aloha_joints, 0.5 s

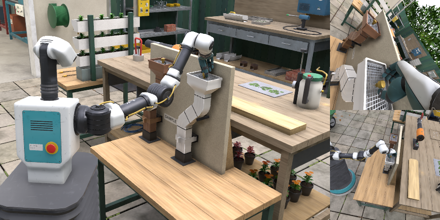R joints 98 42 55 24 -101 -40, 556 -619 552, 16 -25 -95, 98 13 13, 35, tips 15 22 124, 21 72 125, 4 71 125, -13 72 122, -27 73 109. Torso joints 226. Base. Camera -1257 -500 1059, 93 4 -37, 5 -100 2
[1.707, 0.735, 0.954, 0.413, -1.765, -0.702, 0.36, 0.015, 0.022, 0.124, 0.021, 0.072, 0.125, 0.004, 0.071, 0.125, -0.013, 0.072, 0.122, -0.027, 0.073, 0.109, 0.226, 0.000, 0.000, 0.000]

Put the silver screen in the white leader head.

[1.714, 0.730, 0.935, 0.405, -1.753, -0.708, 0.36, 0.015, 0.022, 0.124, 0.021, 0.072, 0.125, 0.004, 0.071, 0.125, -0.013, 0.072, 0.121, -0.029, 0.076, 0.109, 0.226, 0.000, 0.000, 0.000]
